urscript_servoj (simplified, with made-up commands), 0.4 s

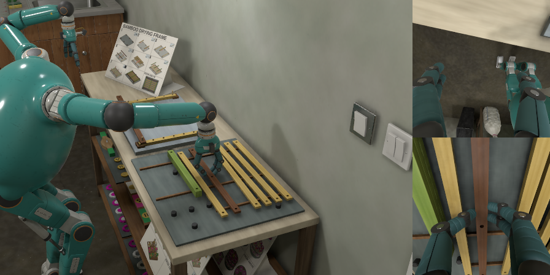R joints 78 107 -62 89 105 -75 11, 466 -554 33, 4 -1 -100, 99 -11 4, 16, tips 0 -16 145, 12 17 146, -12 16 146. L joints 124 130 -69 132 -60 103 -56, 291 404 190, 0 0 -100, 0 -100 0, 126, tips 0 75 145, 12 -74 147, -12 -74 147. Torso joints 356. Base. Camera -269 -1778 958, 45 75 -48, 86 -51 0
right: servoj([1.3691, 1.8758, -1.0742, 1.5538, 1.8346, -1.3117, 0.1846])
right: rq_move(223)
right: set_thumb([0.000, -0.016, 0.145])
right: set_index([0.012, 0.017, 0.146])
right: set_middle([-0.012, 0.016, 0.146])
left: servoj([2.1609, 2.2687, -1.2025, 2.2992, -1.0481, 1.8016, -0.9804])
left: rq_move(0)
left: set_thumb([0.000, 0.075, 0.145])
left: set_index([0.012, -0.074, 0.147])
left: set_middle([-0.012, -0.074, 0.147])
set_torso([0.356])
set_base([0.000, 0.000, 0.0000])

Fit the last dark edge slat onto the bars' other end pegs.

right: servoj([1.4469, 1.8812, -0.9848, 1.5581, 1.8262, -1.4734, 0.2279])
right: rq_move(253)
right: set_thumb([0.000, 0.010, 0.130])
right: set_index([0.012, -0.004, 0.137])
right: set_middle([-0.012, -0.005, 0.137])
left: servoj([2.1606, 2.2686, -1.2033, 2.2986, -1.0488, 1.8011, -0.9812])
